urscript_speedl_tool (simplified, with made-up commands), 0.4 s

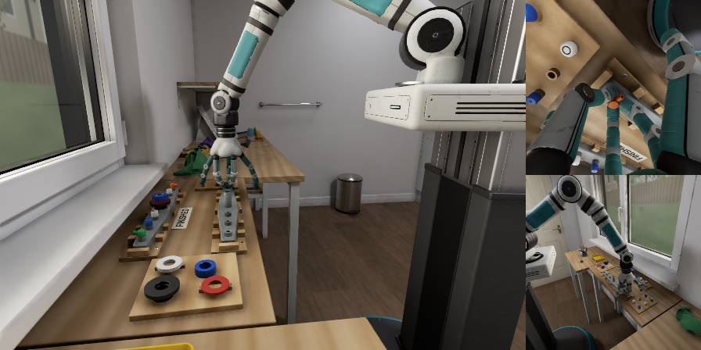R -114 255 878, 0 100 0, -5 0 -100, 9, tips 0 -11 145, 89 -29 145, 8 10 145, -9 11 146, -89 -29 145. Base. Camera 300, 0 25 97, 100 0 0

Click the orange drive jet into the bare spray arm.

speedl(in_tool([0.000, -0.001, -0.015, 0.00, 0.00, 0.00]), a=5)
rq_move(236)
set_thumb([0.000, -0.041, 0.026])
set_index([0.000, 0.000, 0.000])
set_middle([0.022, 0.030, 0.022])
set_ring([-0.023, 0.030, 0.021])
set_little([0.000, 0.000, 0.000])
set_base([0.000, 0.000, 0.000])
